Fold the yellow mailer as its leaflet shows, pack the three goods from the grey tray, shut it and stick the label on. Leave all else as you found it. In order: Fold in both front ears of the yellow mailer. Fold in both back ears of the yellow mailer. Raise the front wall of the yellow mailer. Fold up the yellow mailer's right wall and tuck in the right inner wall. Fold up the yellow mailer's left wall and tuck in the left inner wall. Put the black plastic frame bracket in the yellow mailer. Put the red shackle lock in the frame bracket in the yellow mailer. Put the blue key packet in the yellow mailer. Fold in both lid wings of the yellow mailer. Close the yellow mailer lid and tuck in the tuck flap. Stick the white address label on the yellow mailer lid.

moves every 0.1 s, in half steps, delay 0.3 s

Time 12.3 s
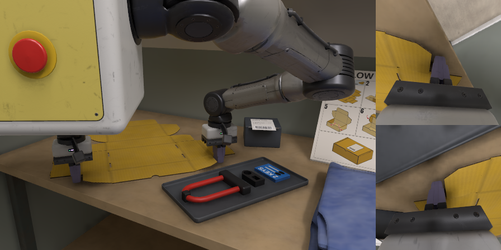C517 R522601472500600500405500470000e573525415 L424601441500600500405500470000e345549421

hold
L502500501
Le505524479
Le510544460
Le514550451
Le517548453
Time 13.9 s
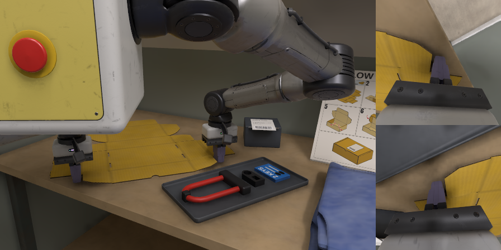C517 R523601472500600500405500470000e573525415 L424601441500600500405500470000e350563407

R494500495499502504500 L505502504501502496500
R489500492499504504500 L493500510502504497500
R478502486499508502500 L478500516501508498500
R464502478499514502500 L461498526501512498500
R453502473499518502500e494506505 L450500535501516498500
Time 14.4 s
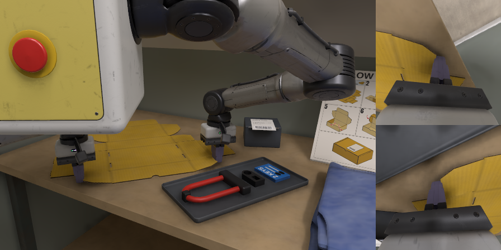C517 R521601471498600499404498471000e573525415 L426601442503600501404503471000e351563407

R447502471500518503500 L444500539501520498500
R447500471500520503500 L446500540498520499500
R448500469499520502500 L448498541498520499500
R448502472499520502500 L450498541501520498500
R454502479499516502500 L458500534501516498500
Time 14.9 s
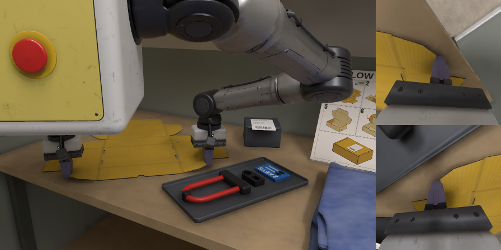C517 R511600465497600500401497486000e571527415 L413601450503600500401503486000e341557408

R463500483499512504500 L472498524501512496500
R477490491500506517500 L491488513500506483500
R484480495500502530500 L506476505500502470500
R482474497499500539500 L516470499500500463500
R480472497500500540500 L521468498501500461500
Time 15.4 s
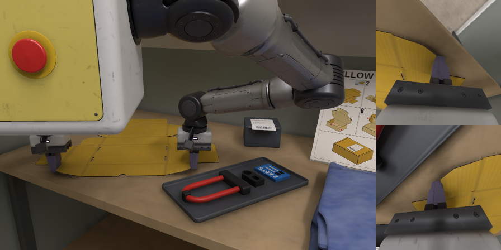C517 R502600460493600500400493498000e570530415 L403600458508600500400508498000e334552408

R472470497500500537500 L527470497502500464500
R467472498499500532500 L533474499501500468500
R460478498499500522500 L538478498499500477500
R458484499500500510500 L543482499
R450486501502500501500e478504526 L550486499500500500500
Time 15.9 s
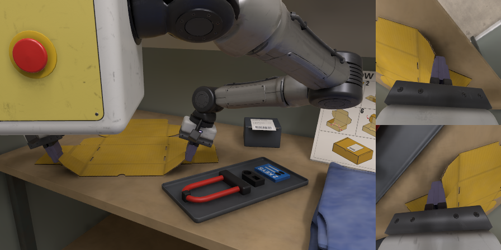C517 R498593460465593499407465498000e575528410 L407593458535594501406535498000e329551404

R444490501500500493500 L556488501501500506500
R440498501501500488500 L560496502500500510500
R436508500501500486500 L562508500499500514500
R438522500499500484500 L560522499500500517500
R448532499500500483500 L553534499501500518500
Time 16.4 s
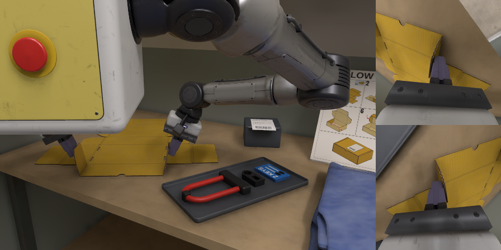C517 R485589459461592499408461498000e571530414 L420589458539592501408539499000e336554407

R463540500501500481500 L540540500501500518500
R473542500500500480500 L527542500500500520500
R484536498499500482500 L514536501499500519500
R494520498500500483500 L504520501500500517500
R513476499501500496500 L488476499500500503500
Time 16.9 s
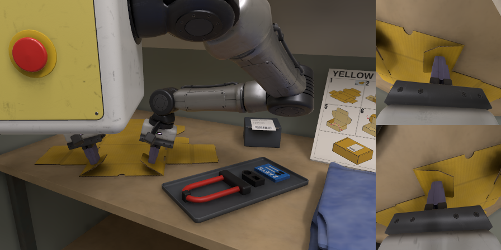C517 R472597459476597500403476498000e557536424 L433597458524597501403524498000e351558415

R530436500500500510500 L471436499500500490500e456478503
R554424500 L446424500500500490500
R574440504e565450476 L425440505
R587462519500500497500e557452477 L411462519500500503500
R589482541500500493500 L409482540500500507500
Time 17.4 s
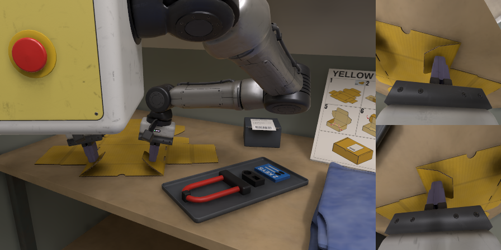C517 R475592459480598500402480498000e556536425 L430592458520598501402520498000e352557417

R572496570500500490500 L426496570499500509500
R549506595500500490500 L449506594500500510500
R534512609500500490500 L467512607500500510500
R526514610500500490500 L474516607499500512500
R523516608501500488500 L476516607499500512500
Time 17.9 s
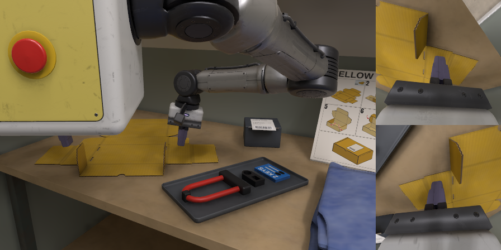C517 R496586473486599500401486498000e566525423 L408586471515599500401515498000e339547419

R521518607501500488500e433496555 L478518608502500511500
R521524607501500488500e424494556 L477524609502500511500
R519534603501500488500 L479534603502500511500
R514546582501500491500 L485544581503500510500
R509552559500500493500 L490552557502500507500
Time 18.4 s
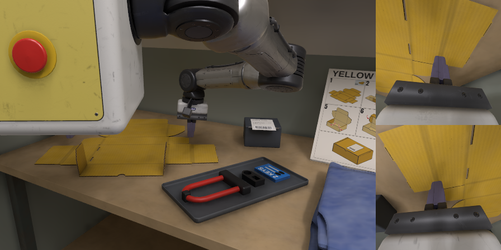C517 R501590498494600499400494498000e554525433 L402590496506600499400506498000e349542430

R505550531 L495550531
R501538516502500497500 L498538516
R500522507 L501520506502500501500
R499508502 L502508501
hold
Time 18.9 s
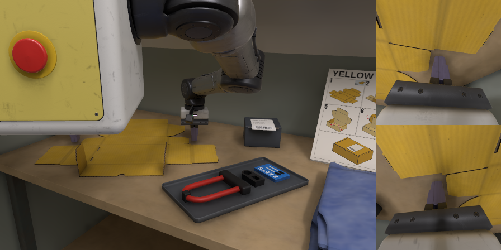C517 R504602515500600499400500498000e531529443 L398602513501600500400501498000e367538439

hold
R487502501 L516502502
R477500501 L526500504
R479500502 L525500503
R492498501 L509500501
R490490500 L506490499
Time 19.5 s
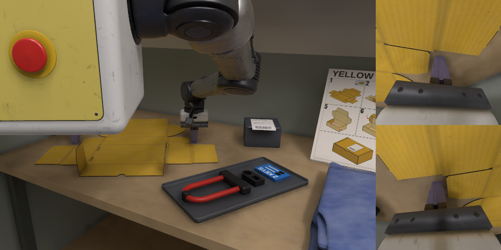C517 R504602515500600500400500498000e530529443 L399602513500600500400500498000e368538440

R490480500 L508480499
R487470501 L513470499
R484464501 L517466500
R480462500 L520464500
R480466500 L520468500
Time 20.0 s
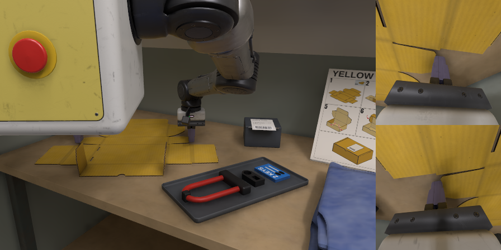C517 R502600515501600500400501499000e531528444 L401600514499600500400499498000e369537440

R501486498 L500484500e488490503
R523508499 L478506499
R526536499 L472536497
R513552499 L487554498
R504540498 L497540498
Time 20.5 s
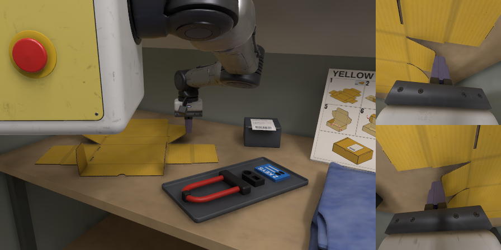C517 R500593516501600500400501498000e533525444 L403593514500600500400500498000e368535441

R503514500 L500514500
hold
hold
R492502501499500502500 L508502503
R485502504499500504500 L516504505500500497500
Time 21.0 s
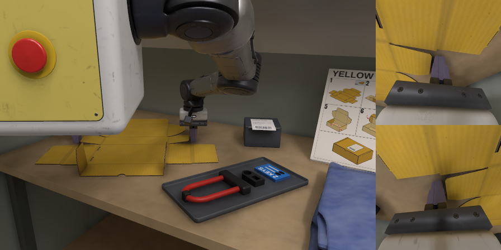C517 R503601515500600500400500498000e531529443 L400601513500600500400500498000e368538440

R486502505501500506500 L515502506499500494500
R496498502500502507500e503494502 L508498503500500493500
R493488500499500519500 L510486500501500481500
R488476499500500530500 L513474499501500468500
R483470500502500538500 L517468500501500461500
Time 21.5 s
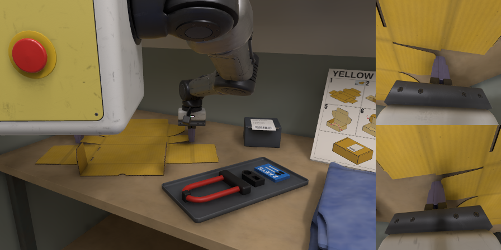C517 R502601516498600500400498498000e529529443 L402601515502600500400502498000e371537441

R480468500500500540500 L521468498500502460500
R473470500500500537500 L526470499500500463500
R468472499500500530500 L531474498500500470500
R461478499500500520500 L538480498500500480500
R458484499 L543482499
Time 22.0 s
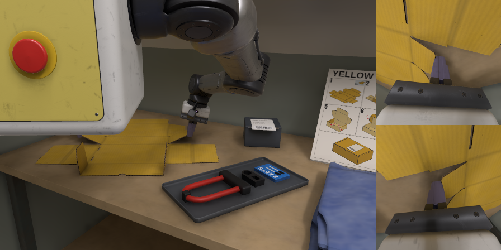C517 R499595516469595500405469499000e536529441 L405594515531595500405531499000e364539438

R450486501500500500500 L549486501500500500500
R446488500500500493500 L554488500501500506500
R440498501500500490500 L562496500500500510500
R438510500499500487500 L564508500499500514500
R441522499500500483500 L560522499500500517500
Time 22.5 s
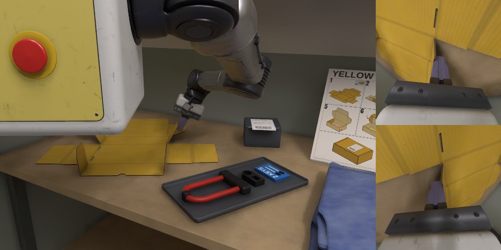C517 R489590516459591499409459499000e535530441 L414590515541591501409541499000e367540438

R448532499501500481500e444496519 L553534499501500518500
R460540500501500481500 L538540498501500518500
R473542500500500480500 L527542500500500520500
R484536498499500482500 L514536501500500520500
R493522500500498483500 L507524500500502517500
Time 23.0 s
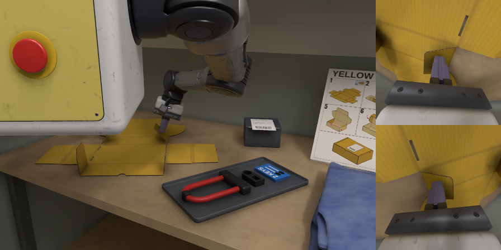C517 R474593516471596500404471498000e523529445 L430593515529596501404529499000e381538442

R504490501502484487500 L498500499502516511500
R511458498503470492500 L491478499502530507500
R515430493502464497500 L488458499502538504500
R515418483501462498500 L487448501503538502540e465482511
R506424465501460498500 L487446501503538502540e465480511
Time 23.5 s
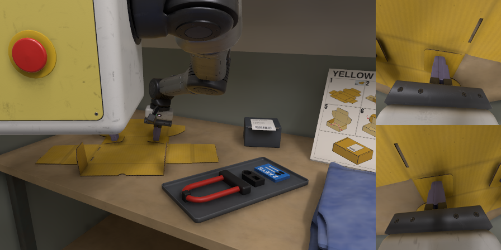C517 R471598516487599499401487491000e515528447 L433599515514599500401514506000e391535444

R498440442502460497500 L486448499503538502540e467480511
R489466423502460497500 L494446495502540501540
R484488414501462498500e552496483 L501450491500540503540
R476504411501462498500e542500483 L517458487502538504540
R475508412501462498500 L533470482503538502540
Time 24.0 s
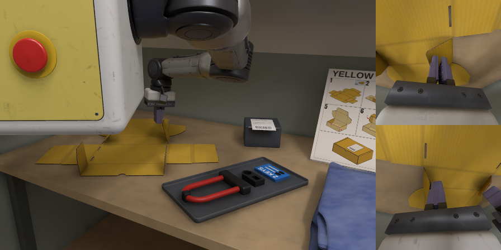C517 R472581509490599498409490461000e528522447 L430587515511599499407510536010e384531446

R475512412501460498500 L545486479502538501540
R473514411501460498500 L549498477502538504540
R471516414502462497500 L550506479502538504539
R468516415501462496500 L549510481503538502500
R467518416500462497500 L542522483503538502500
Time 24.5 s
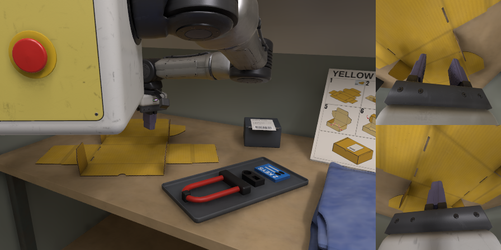C517 R467581486493600498428493431000e538522443 L436578511508600498426508567055e383528447

R467518416501462498500 L536534484503538502500
R469522418502462497500e487512501 L525544489502538504500
R470526419502460497500e482514501 L515550496503538502500
R470536426501460498500e478520499 L507554500503538502500
R474548434501462498500e478526496 L503554500503538502500
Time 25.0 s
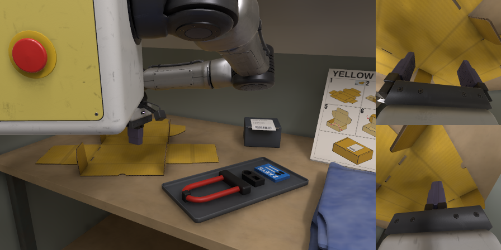C517 R460585464496600498455496411000e539526441 L447582507504600498453504588094e392529447

R483556453502462497500 L503552500503538502500
R491556471502464497500 L502550501503536502500
R497544488501474498500 L502542501502526501500
R501530496500488500500 L502534501502512501500
R501516498500496500500 L500518500500504500500
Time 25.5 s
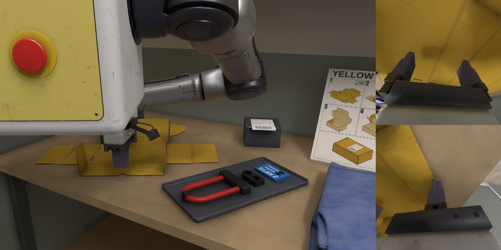C517 R453596446499600499489499401000e533532441 L450596506501600499486501599094e399532444

hold
L498514499500500500500
hold
hold
R503502510
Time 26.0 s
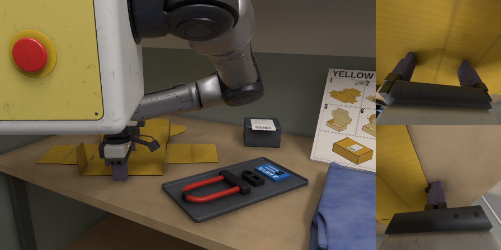C517 R453602444500600500502500400000e531534440 L450601507500600500498500600094e404533443

R506502519500500500500
R506500522
R505498514
R504490505
R502480504
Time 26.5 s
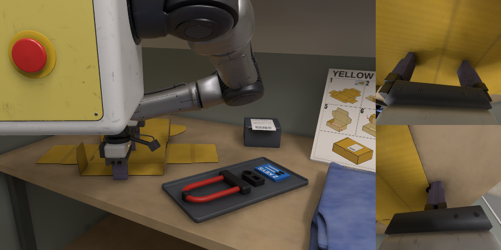C517 R453602445500600500502500400000e532534440 L450601507500600500499500600094e404532443

R501468508
R501460513
R500456520
R502458521503500500540
R502470501503500500540
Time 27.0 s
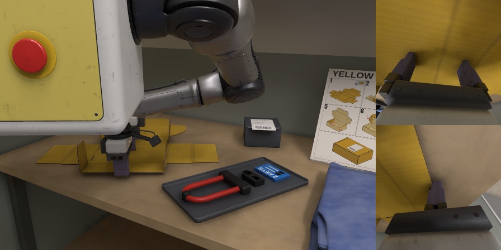C517 R453598447500600499502499400000e532531441 L450601507500600500498500600094e404532443

R501488481503500500540
R501508496507500500540
R500520530514500501540e495498504
R501516533512500501540
R499506514504500501540
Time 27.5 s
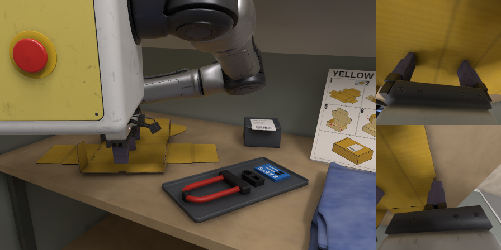C517 R453591448500600500502500400000e533529442 L450601507500600500498500600093e404532443

R501500498500500500539
R500500497
hold
hold
hold
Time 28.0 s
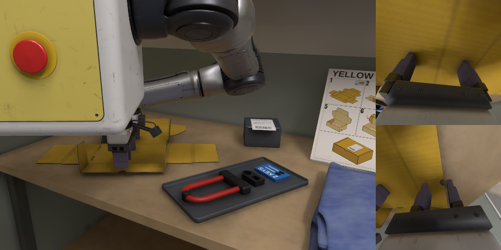C517 R453594452500600507502507400041e533528443 L450601507500600500498500600093e404533443

hold
hold
hold
R501502496
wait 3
R500518510503500500500
R499536519
R499534514503500500500
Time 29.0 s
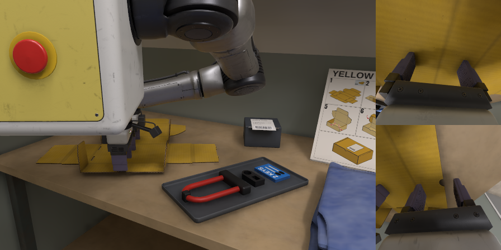C517 R453594452500600507502507400062e533529443 L450601507500600500498500600093e404533443

R500520507
R500510510
R500504517
R499500514
R499496504
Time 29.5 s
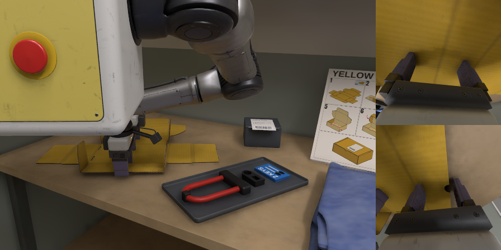C517 R453600456500600509502509400062e531531442 L450601507500600500498500600093e404533443

R500486507507502500500
R500474510514502501500
R499464514522500501500
R499458519527500500500
R500458527527500500500
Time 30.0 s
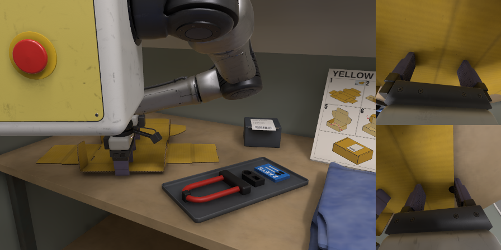C517 R453599458500599511501511401063e531530442 L450601507500600500498500600094e404532443

R500462534522500501500
R499468542510500500500
R501478546499500502460
R500492530491498509460
R502500514487498515460
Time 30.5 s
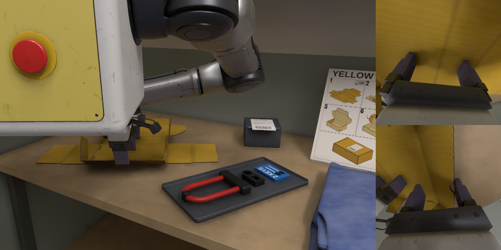C517 R453589462500596528502528404063e532525444 L450601507500600500499500600093e404532443

R503506502481496519500
R502506504479496519460e521498491
R502506504478498516460
R502504504479498515460
R500502503482498511467
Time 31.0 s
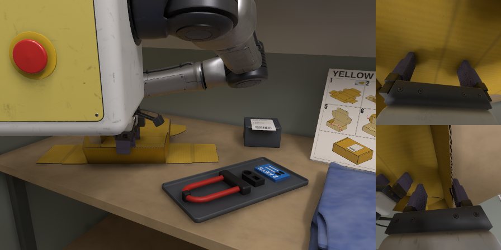C517 R453588467489598516502517401047e536524443 L450601507500600500499500600094e404532443

R502502504487500508500
R502504501492500504500
hold
R502508497
hold
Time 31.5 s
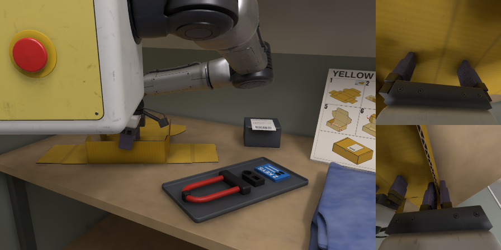C517 R453588468480598501502502400006e538525442 L450601507500600500499500600094e404532443

hold
L484494508
L466474522
L442462535
L432464535
L421480527
